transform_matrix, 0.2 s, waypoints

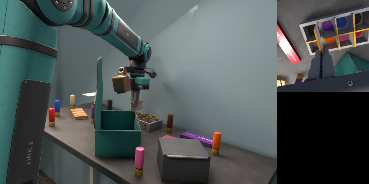R 676 218 90, -6 1 -100, -5 -100 0, 2. Base. Camera -28 -395 329, 75 63 -19, 65 -76 6
matrix: 0.997 -0.051 -0.062 0.676 -0.051 -0.999 0.007 0.218 -0.063 -0.004 -0.998 0.090; gripper: 0.002
base: 0.000 0.000 0.000

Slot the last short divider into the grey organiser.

matrix: 0.998 -0.041 -0.056 0.677 -0.041 -0.999 0.003 0.216 -0.056 -0.001 -0.998 0.083; gripper: 0.000
